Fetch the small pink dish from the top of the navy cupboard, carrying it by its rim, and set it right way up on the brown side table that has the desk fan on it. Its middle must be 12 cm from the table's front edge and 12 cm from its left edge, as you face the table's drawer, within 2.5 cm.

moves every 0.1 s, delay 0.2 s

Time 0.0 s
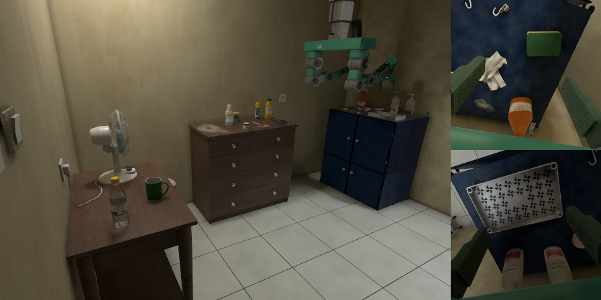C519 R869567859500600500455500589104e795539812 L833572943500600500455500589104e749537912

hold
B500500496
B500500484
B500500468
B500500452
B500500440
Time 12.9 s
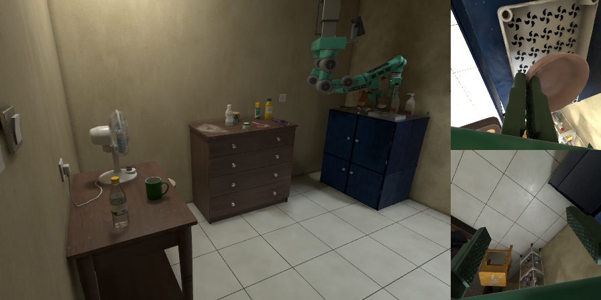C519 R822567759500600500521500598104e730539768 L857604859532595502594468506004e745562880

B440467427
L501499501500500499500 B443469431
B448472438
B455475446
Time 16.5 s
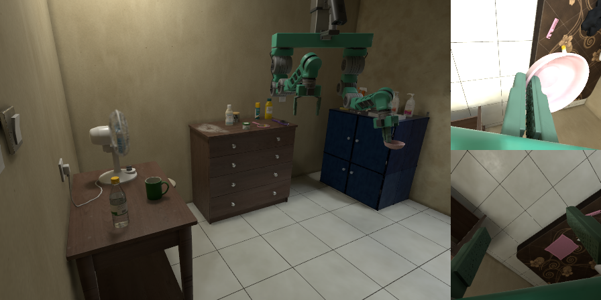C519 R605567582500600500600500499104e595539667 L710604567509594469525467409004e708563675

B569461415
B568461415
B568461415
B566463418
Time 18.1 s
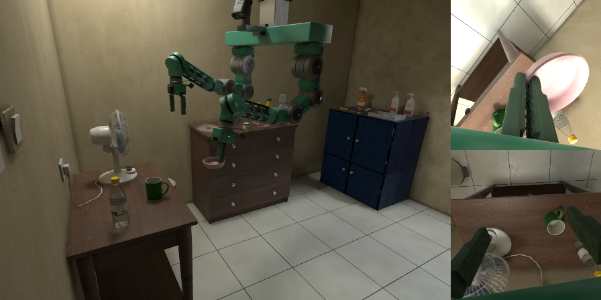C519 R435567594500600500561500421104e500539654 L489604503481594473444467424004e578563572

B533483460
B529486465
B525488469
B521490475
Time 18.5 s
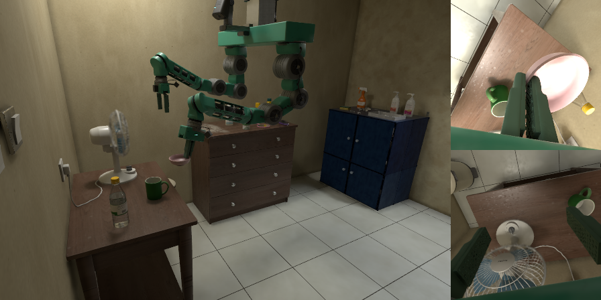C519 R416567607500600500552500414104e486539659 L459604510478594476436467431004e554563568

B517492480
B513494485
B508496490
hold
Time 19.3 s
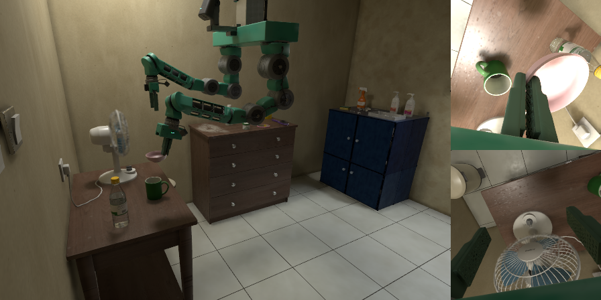C519 R401567620500600500542500409104e477539664 L433604520475594478429467438004e535563567

hold
hold
L502510496
L504521492
L506535488
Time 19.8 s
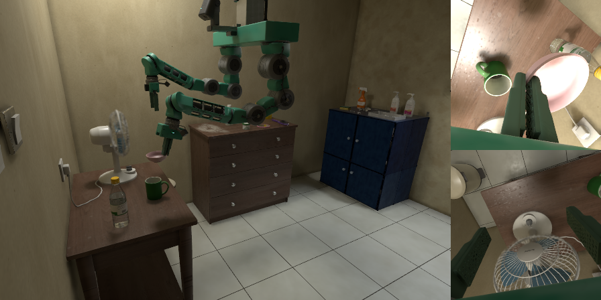C519 R401567620500600500542500409104e477539664 L433604519475594478429467438004e535563567

L507542487
L506549487500500501500
L505552489
L504554491
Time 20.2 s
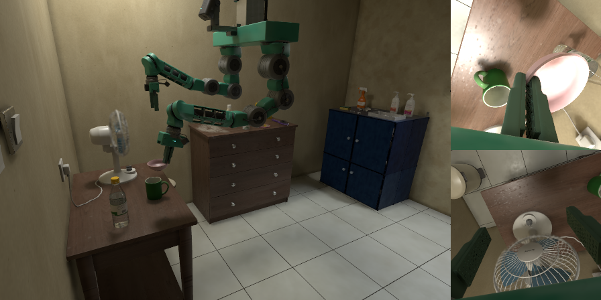C519 R401567620500600500542500409104e477539664 L435613516476595479428467438004e537566567

L504555493
L503555495
L502554496
L502551498
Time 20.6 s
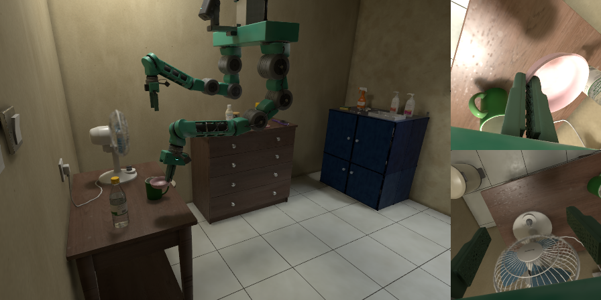C519 R401567620500600500542500409104e477539664 L437632512475594479429467438004e538570566

L501546499
L501539500
L500531500
L500521499
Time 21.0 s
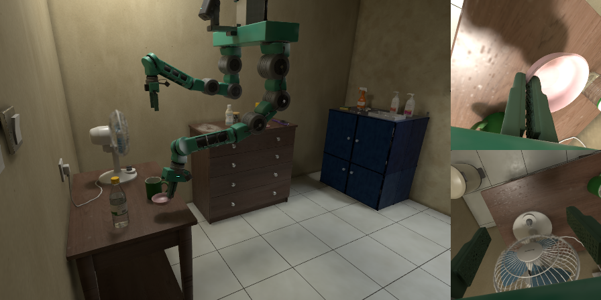C519 R401567620500600500542500409104e477539664 L438654511475594479429467438004e536574565

L500515500
L500510500
L500507500
L500504500
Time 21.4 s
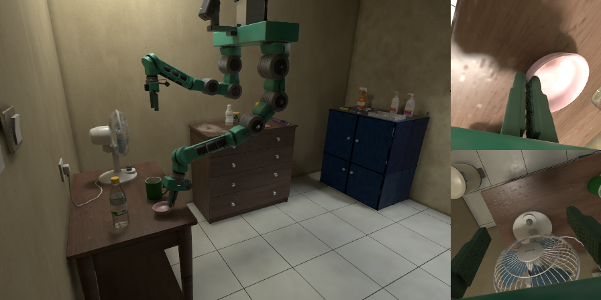C519 R401567620500600500542500409104e477539664 L438664511475594479429467438004e534575564

hold
hold
L501501500500500500522
hold
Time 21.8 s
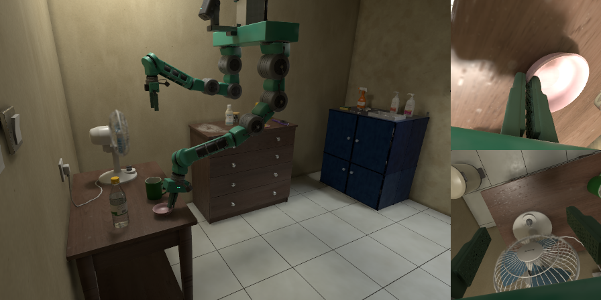C519 R401567620500600500542500409104e477539664 L437665511474594478429466438004e534575564

hold
hold
L499500500
hold
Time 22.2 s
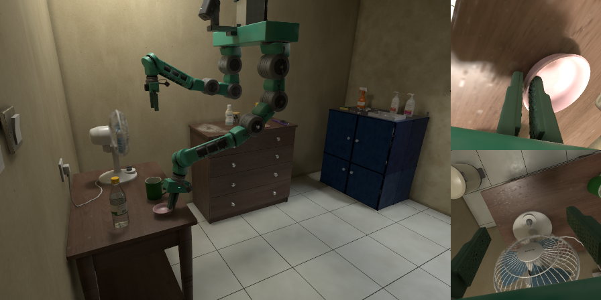C519 R401567620500600500542500409104e477539664 L438666511475594478429467438014e534575564

hold
hold
L501499500
L502493502
L505485504
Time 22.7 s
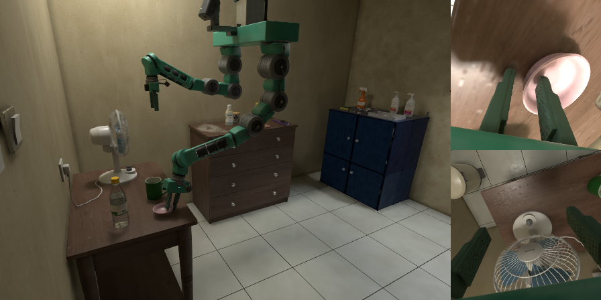C519 R401567620500600500542500409104e477539664 L437666511474594478429467438028e534575564

L508474507
L512467510
L516458513
L520454517
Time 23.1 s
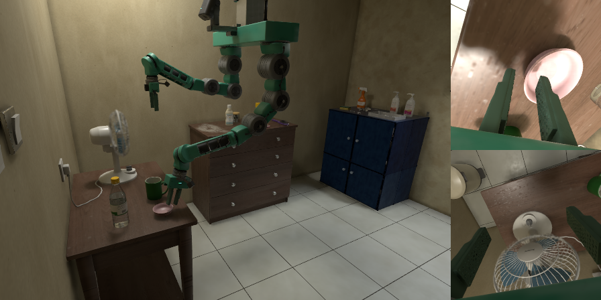C519 R401567620500600500542500409104e477539664 L440659513474594478429466438028e537575566

L523453520
L524458521
L523465519
L520473517
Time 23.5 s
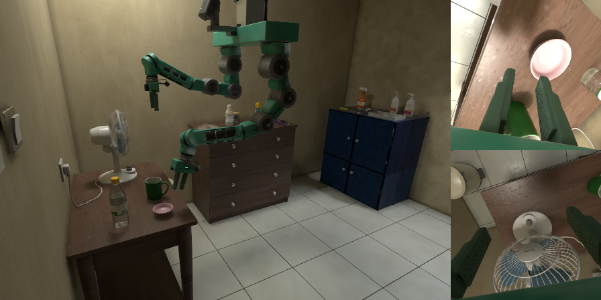C519 R401567620500600500542500409104e477539664 L447642519474594478429466438028e548574571

L513484511
L506494506
L501499501
Le498492499
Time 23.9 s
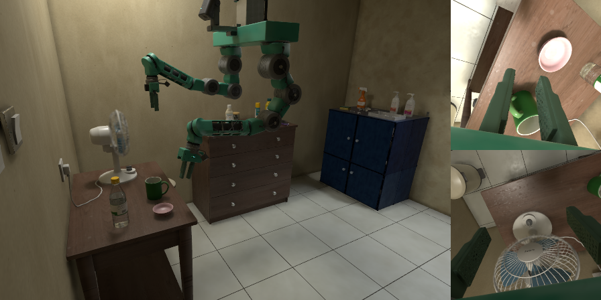C519 R401567620500600500542500409104e477539664 L454633524474594478429466438028e557573575

hold
hold
hold
hold
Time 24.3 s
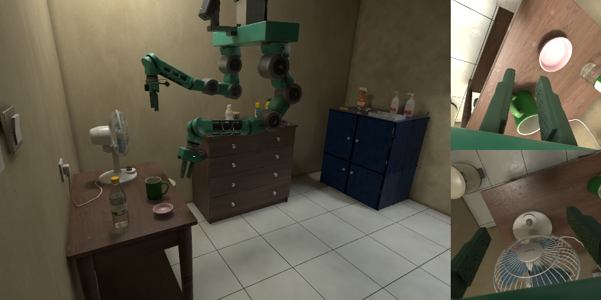C519 R401567620500600500542500409104e477539664 L454633525474594478429467438028e557572575

hold
hold
hold
hold
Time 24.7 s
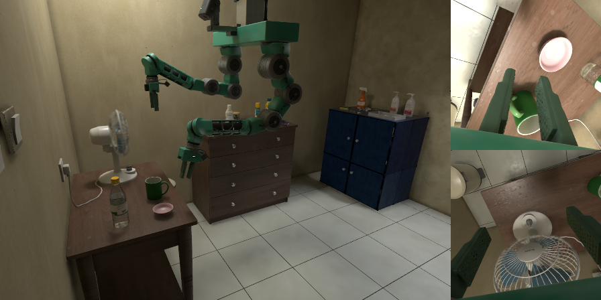C519 R401567620500600500542500409104e477539664 L454633525474594478429467438028e557572575

hold
hold
hold
hold
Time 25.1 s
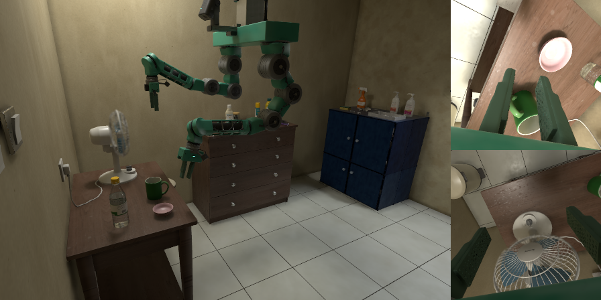C519 R401567620500600500542500409104e477539664 L454633525474594478429467438028e557572575

done
